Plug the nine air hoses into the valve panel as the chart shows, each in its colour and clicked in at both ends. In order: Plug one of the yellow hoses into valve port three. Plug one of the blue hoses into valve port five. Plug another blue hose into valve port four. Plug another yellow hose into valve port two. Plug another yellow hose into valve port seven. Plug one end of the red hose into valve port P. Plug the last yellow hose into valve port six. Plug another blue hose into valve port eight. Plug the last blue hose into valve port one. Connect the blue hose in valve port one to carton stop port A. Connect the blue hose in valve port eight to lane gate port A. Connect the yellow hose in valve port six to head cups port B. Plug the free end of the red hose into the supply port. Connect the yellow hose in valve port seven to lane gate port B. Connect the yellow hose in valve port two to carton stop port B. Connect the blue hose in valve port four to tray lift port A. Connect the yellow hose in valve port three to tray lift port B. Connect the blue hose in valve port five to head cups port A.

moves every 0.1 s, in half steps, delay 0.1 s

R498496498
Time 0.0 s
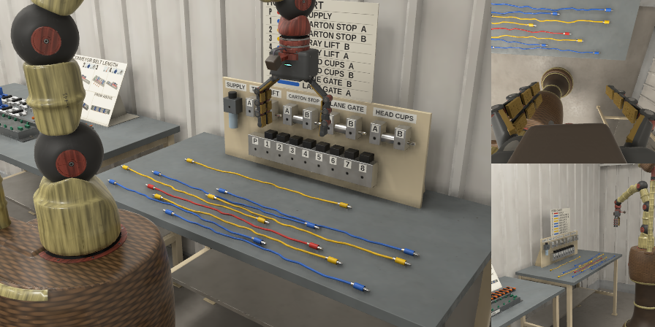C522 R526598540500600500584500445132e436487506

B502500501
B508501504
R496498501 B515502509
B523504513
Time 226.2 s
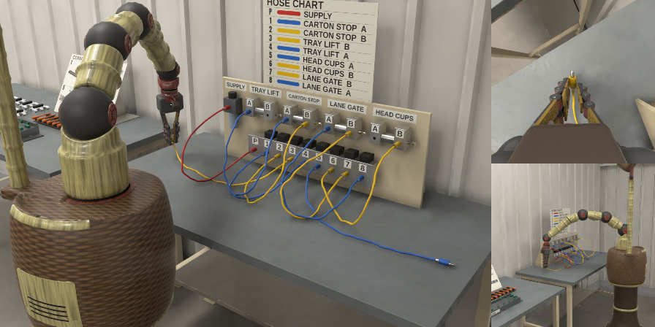C522 R425677755497599510591499541015e419551658

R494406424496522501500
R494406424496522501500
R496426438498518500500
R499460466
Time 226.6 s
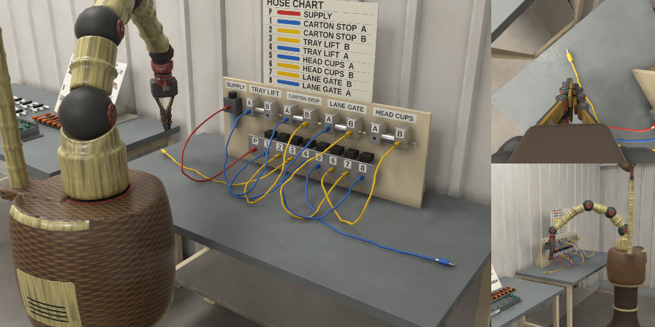C522 R424659739498600510596499528000e417530645

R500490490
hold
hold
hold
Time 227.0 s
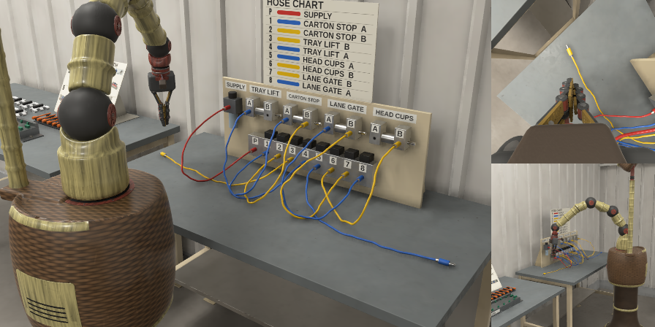C522 R423654736498600509597499524000e416526642

hold
R499508506500498500525
R495524521500494500500
R490548540500486500500
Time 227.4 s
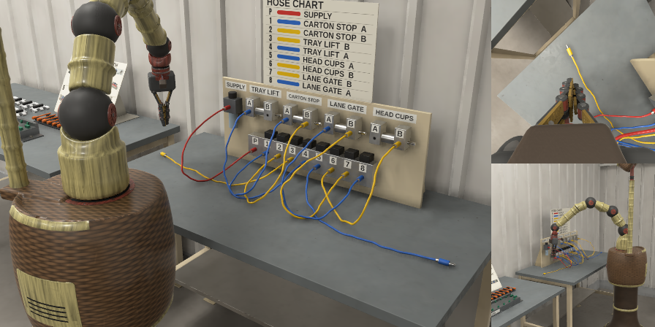C522 R423654736498600509597499524000e416527642

R486560553500478500500
R485570557500474502500
R485570557502474502500
R486560553502478500500
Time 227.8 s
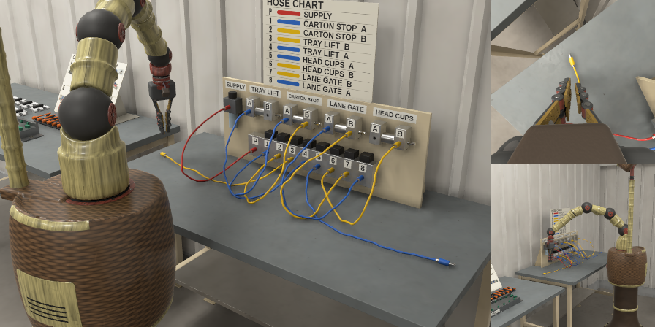C522 R421666746497600507593500536013e416540652

R487550545502482500500
R491536532502488500500
R495524521
R497508509
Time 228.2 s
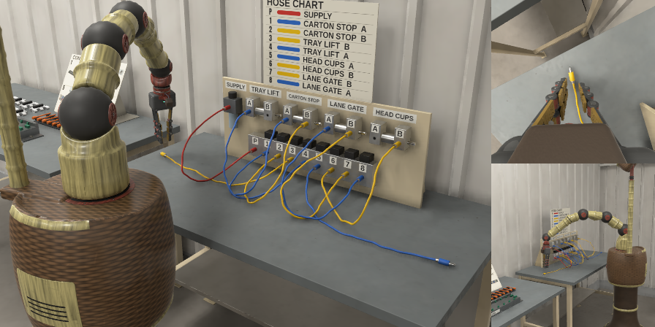C522 R418678756496600506588501548025e415555660

hold
R502494498
hold
hold
